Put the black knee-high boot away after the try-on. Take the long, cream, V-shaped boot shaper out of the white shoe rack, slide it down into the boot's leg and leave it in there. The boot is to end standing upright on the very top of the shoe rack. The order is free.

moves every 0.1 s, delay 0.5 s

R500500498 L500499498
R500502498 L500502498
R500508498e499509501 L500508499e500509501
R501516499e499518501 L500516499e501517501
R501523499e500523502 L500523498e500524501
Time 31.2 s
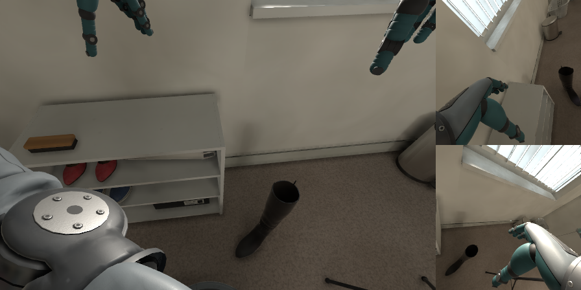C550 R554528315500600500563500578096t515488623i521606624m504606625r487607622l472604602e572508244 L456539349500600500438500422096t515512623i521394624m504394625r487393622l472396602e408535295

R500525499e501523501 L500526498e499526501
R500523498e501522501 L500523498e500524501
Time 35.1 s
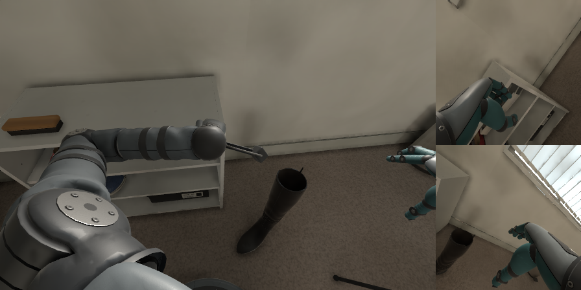C550 R595593302502595531506469595096t515488623i521606624m504606625r487607622l472604602e604554198 L496614342483597520483517403038t515480624i521427626m504427625r488426622l472424609e433580315

L474524516513500493500
L477519514511500494500
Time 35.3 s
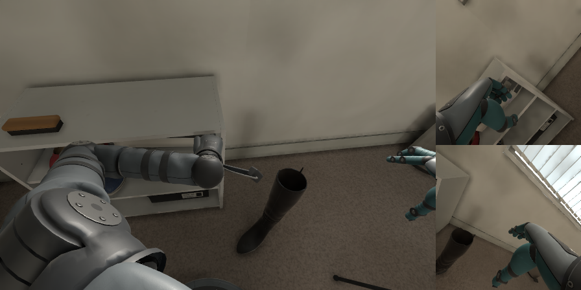C550 R595593302502595531506469595096t515488623i521606624m504606625r487607622l472604602e604554198 L494624341486595529488527405038t515480624i521427626m504427625r488426622l472424609e430584311

L481515512509500495500
L489508507
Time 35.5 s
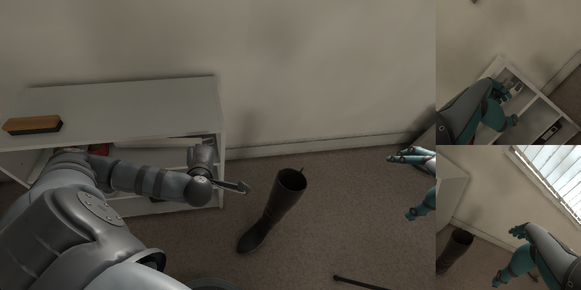C550 R595593302502595531506469595096t515488623i521606624m504606625r487607622l472604602e604554198 L489633343490591540492539408038t515480624i521427626m504427625r488426622l472424609e426584307

L496502502
hold
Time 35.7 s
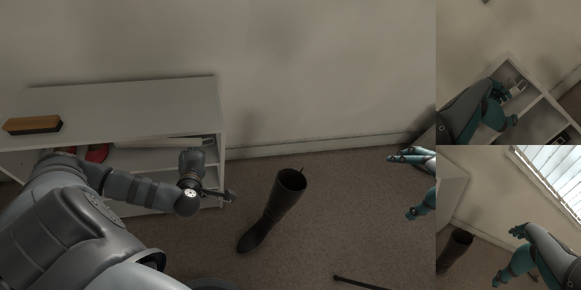C550 R596593302502595531506469595096t515488623i521606624m504606625r487607622l472604602e604554198 L483639347494587549495549413038t515480624i521427626m504427625r488426622l472424609e422583304

hold
hold
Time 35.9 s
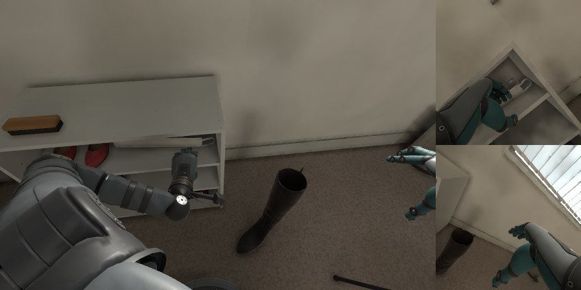C550 R596593302502595531506469595096t515488623i521606624m504606625r487607622l472604602e604554198 L478644350499582557497557418038t515480624i521427626m504427625r488426622l472424609e421583303

hold
R499499499
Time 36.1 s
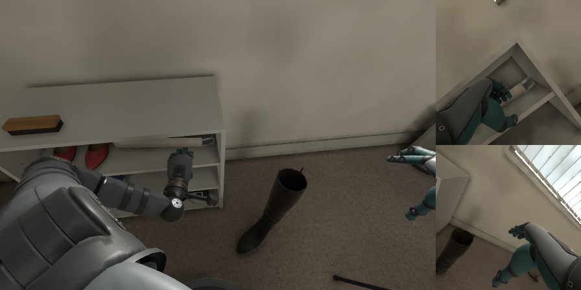C550 R596593302502595531506469595096t515488623i521606624m504606625r487607622l472604602e604554198 L476646352501580560499560420038t515480624i521427626m504427625r488426622l472424609e420583302

hold
L500499500
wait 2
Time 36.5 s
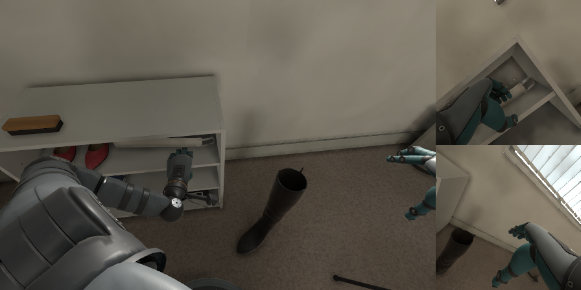C550 R595593302502595531506469595096t515488623i521606624m504606625r487607622l472604602e604554198 L475646353500580560499560420038t515480624i521427626m504427625r488426622l472424609e420583302

L500499499
L499500505
L498501517
L497502527501499499500
L496503532
L496503533500500500500
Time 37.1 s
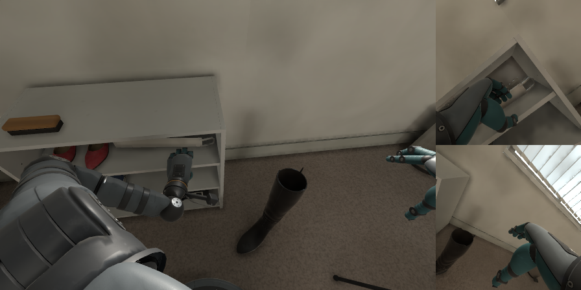C550 R595593302502595531506469595096t515488623i521606624m504606625r487607622l472604602e604554198 L475646353500580560499560420038t515480624i521427626m504427625r488426622l472424609e420583302

L496502534
L496502534
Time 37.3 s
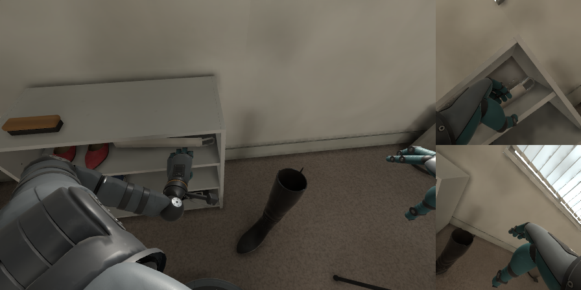C550 R595593302502595531506469595096t515488623i521606624m504606625r487607622l472604602e604554198 L475646354500580560499560420038t515480624i521427626m504427625r488426622l472424609e420583302

L496502532
L496503528
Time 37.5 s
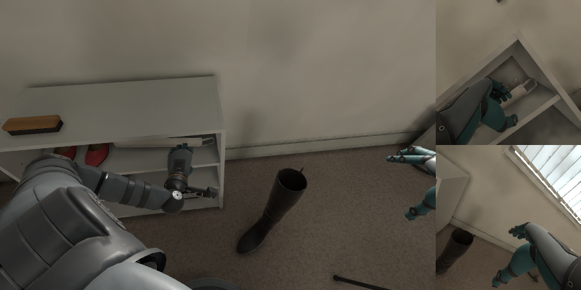C550 R595593302502595531506469595096t515488623i521606624m504606625r487607622l472604602e604554198 L475646360500580560499560420038t515480624i521427626m504427625r488426622l472424609e421583303

L497506522
L498509515
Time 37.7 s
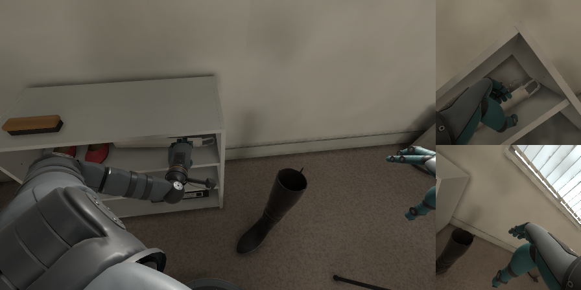C550 R595593302502595531506469595096t515488623i521606624m504606625r487607622l472604602e604554198 L474647367500580560500560420038t515480624i521427626m504427625r488426622l472424609e422583304

L499512508e511508503
L500510503
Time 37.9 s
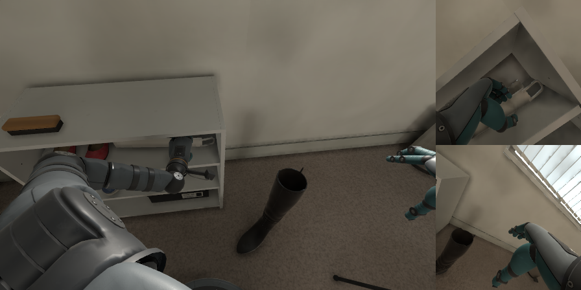C550 R595593302502595531506469595096t515488623i521606624m504606625r487607622l472604602e604554198 L473648375500580560499560420038t515480624i521427626m504427625r488426622l472424609e424583305

L500504501
hold
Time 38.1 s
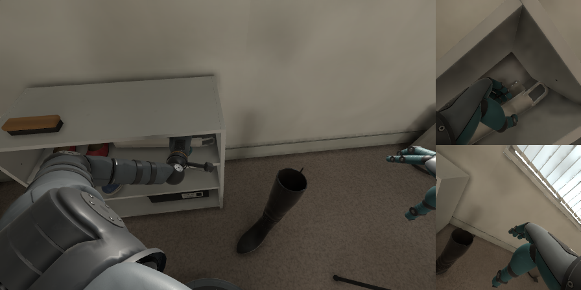C550 R595593302502595531506469595096t515488623i521606624m504606625r487607622l472604602e604554198 L472649382500580560499560420038t515480624i521427626m504427625r488426622l472424609e426585306

hold
Lt500498500i500503500m500502500r500502500l500502500
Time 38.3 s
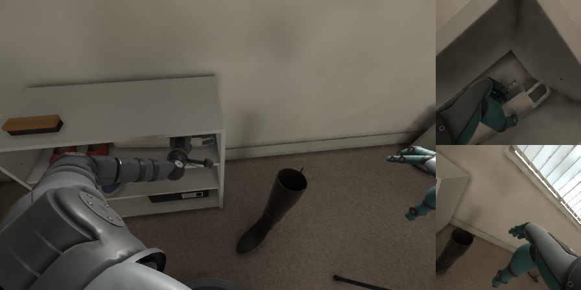C550 R595593302502595531506469595096t515488623i521606624m504606625r487607622l472604602e604554198 L472651386500580560499560420038t515480624i521427626m504427625r488426622l472424609e428586306

Lt500495500i500506500m500505500r500505500l500505500
Lr500505500l500505500
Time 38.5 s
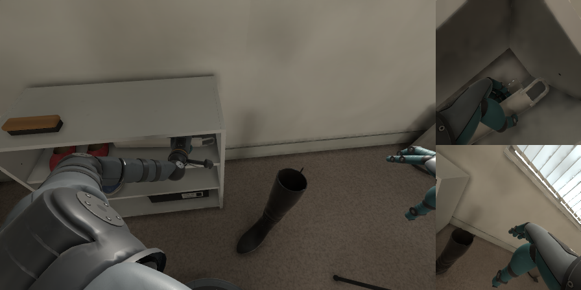C550 R595593302502595531506469595096t515488623i521606624m504606625r487607622l472604602e604554198 L472654387500580560499560420038t515480624i521427626m504427625r488426622l472424609e430588307

Lt500496500i500506500m500505500r500505500l500505500
Lt500497500i500506500m500505500r500505500l500505500
Lt500497500i500506500m500505500r500505500l500505500
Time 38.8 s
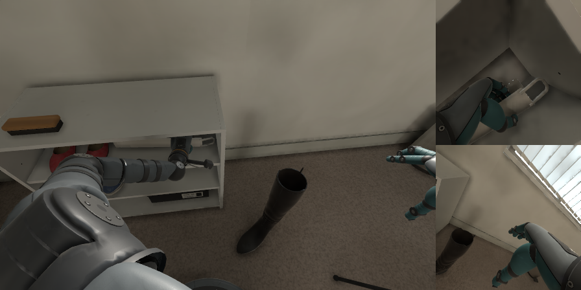C550 R595593302502595531506469595096t515488623i521606624m504606625r487607622l472604602e604553198 L472654387500580560499560420038t515480624i521427626m504427625r488426622l472424609e430588307

Lt500497500i500506500m500505500r500505500l500505500
Lt500497500i500506500m500505500r500505500l500505500
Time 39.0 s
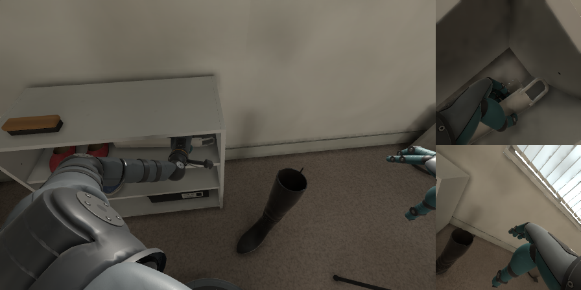C550 R595593302502595531506469595096t515488623i521606624m504606625r487607622l472604602e604553198 L472654387500580560499560420032t515477624i521431626m504430625r488429622l472427609e430588307

Lt500499500i500506500m500505500r500505500l501500500
L500500499t500501500i500507499m500505500r500505500
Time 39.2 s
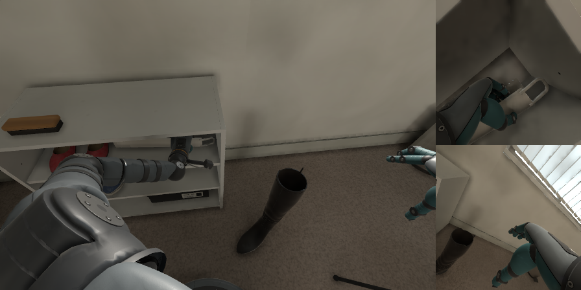C550 R595593302502595531506469595096t515488623i521606624m504606625r487607622l472604602e604553198 L472654387500580560499560420027t515475624i521434626m504433625r488432622l472430609e430588307

L500500499i500501499m500505500r500505500l500499500
Lm500505500r500505500
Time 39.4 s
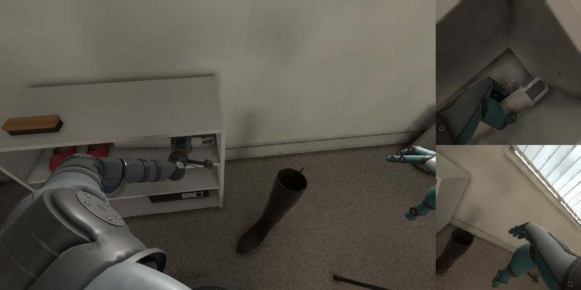C550 R595593302502595531506469595096t515488623i521606624m504606625r487607622l472604602e604553198 L472654387500580560499560420022t515473624i521438626m504436625r488435622l472433609e430588307

Lm500505500r500505500
Lm500505500r500505500
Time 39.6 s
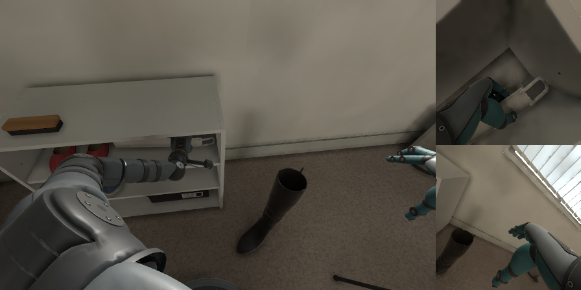C550 R595593302502595531506469595096t515488623i521606624m504606625r487607622l472604602e604553198 L472654387500580560499560420018t515473624i521441626m504439625r488438622l472435609e430588307

Lt501492499i500504499m500501499l500501500
Lt503474492i499512495m500504497l500502500
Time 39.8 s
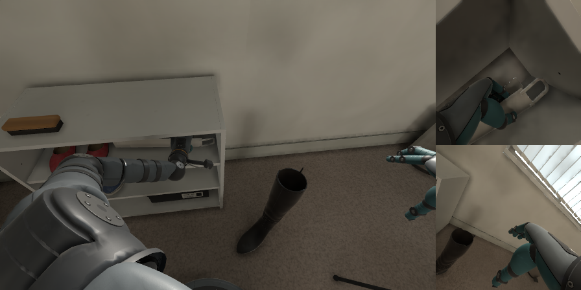C550 R595593302502595531506469595096t515488623i521606624m504606625r487607622l472604602e604554198 L472654387500580560499560420016t515474624i521444626m504442625r488441622l473434609e430588307

Lt505460483i499520491m500507495r501506497l501503499
Lt505461480i499521490m501509495r501506497l501503499
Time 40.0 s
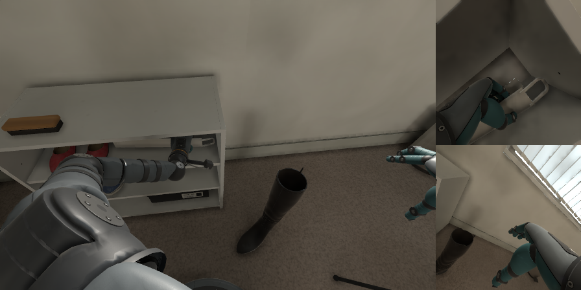C550 R595593302502595531506469595096t515488623i521606624m504606625r487607622l472604602e604553198 L472654387500580560499560420016t515474624i521442625m504445625r488444622l472434609e430588307

Lt503469483i498520490m501512494r501506497
Li497521490r501504498l500501500
